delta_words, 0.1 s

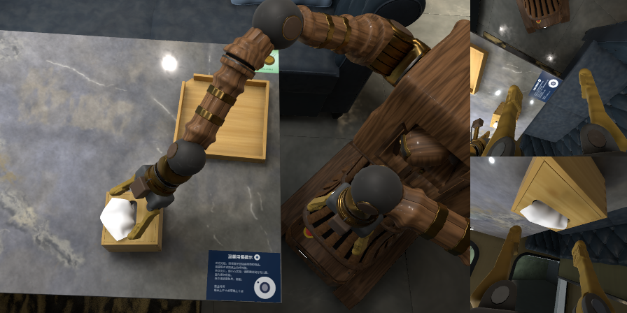R -179 887 252, -62 71 -32, 45 0 -89, 90. L 241 787 203, 0 100 0, 69 0 -73, 100. Camera 1024, 5 92 40, 100 -6 0

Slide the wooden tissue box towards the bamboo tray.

R left 47 up 2 near 28 tipnear 2 ccw 6 tipleft 3 L right 0
